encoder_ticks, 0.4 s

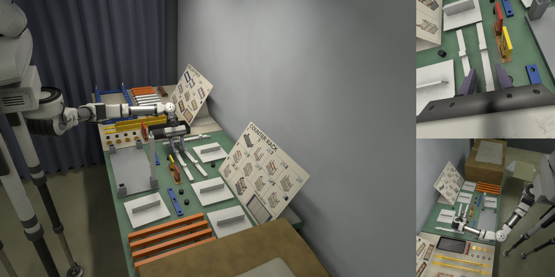R joints -66 68 86 76 68 82 84, 770 101 65, 0 -71 -71, -100 0 0, 42. Torso joints 679. Base. Camera 394 -1014 908, 36 75 -55, 92 -40 6
1301,2817,3023,2916,2821,2979,3000,42,679,0,0,2048

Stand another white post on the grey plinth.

1303,2805,3032,2907,2830,2969,3012,42,679,0,0,2048
